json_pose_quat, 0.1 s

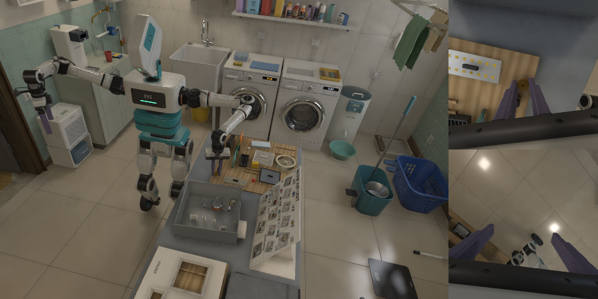R 450 -410 269, 0 0 -100, -82 -58 0, 128. L 312 451 30, 0 0 -100, 34 -94 0, 24. Base. Camera 1453 669 1105, -78 -13 -61, -21 98 7
{"right": {"position": [0.450, -0.410, 0.269], "rotation": [0.002, 0.888, -0.459, 0.002], "gripper": 0.128}, "left": {"position": [0.312, 0.451, 0.030], "rotation": [0.001, 0.985, 0.174, 0.000], "gripper": 0.024}, "base": [0.000, 0.000, 0.000]}

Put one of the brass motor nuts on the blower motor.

{"left": {"position": [0.314, 0.452, 0.057], "rotation": [0.001, 0.984, 0.176, 0.000], "gripper": 0.001}}
